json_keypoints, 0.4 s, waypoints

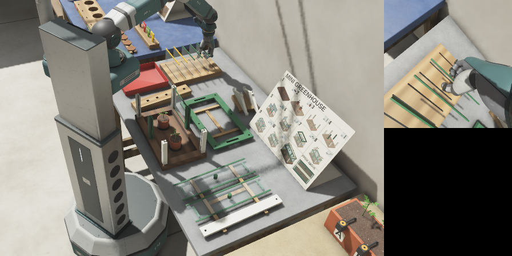R 649 -51 82, -54 26 -80, 72 -35 -60, 7, tips 18 45 122, 23 66 94, 5 68 99. Base. Camera -870 -1009 1233, 62 40 -68, 58 -82 5
{"arm": {"points": [713.4, -82.7, 178.2, 639.0, -46.3, 90.3, 658.3, -55.7, 74.2], "thumb": [17.5, 44.8, 121.8], "index": [23.0, 65.5, 94.0], "middle": [5.3, 67.8, 98.6]}, "base": [0.0, 0.0, 0.000]}

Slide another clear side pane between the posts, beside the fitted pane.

{"arm": {"points": [713.5, -83.1, 178.4, 641.6, -47.6, 88.5, 656.0, -54.6, 76.5], "thumb": [20.6, 59.8, 114.8], "index": [23.0, 65.6, 94.0], "middle": [5.3, 67.8, 98.5]}}
